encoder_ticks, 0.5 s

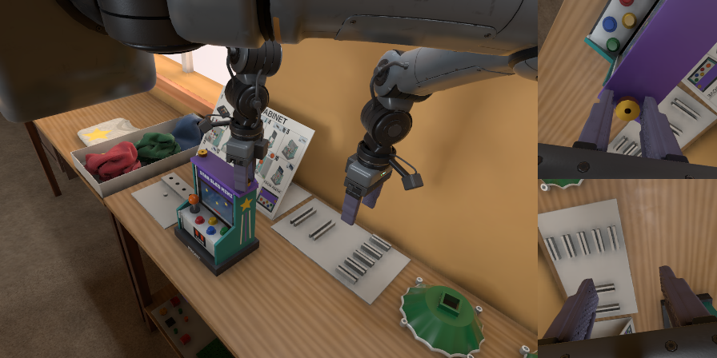R joints 93 55 -123 111 -61 -9 53, 404 -308 262, 0 0 -100, -100 0 0, 68. L joints 82 -6 -111 101 -71 -12 131, 292 -71 253, 0 0 -100, 90 43 0, 31. Torso joints 709. Base. Camera -122 -534 728, 58 55 -60, 71 -70 6
3111,2674,650,3314,1356,1949,2656,68,2982,1985,779,3196,1239,1917,3542,31,709,0,0,2048

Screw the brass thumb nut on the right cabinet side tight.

3112,2675,650,3315,1355,1950,2656,68,2993,1980,770,3197,1250,1926,3732,31,709,0,0,2048
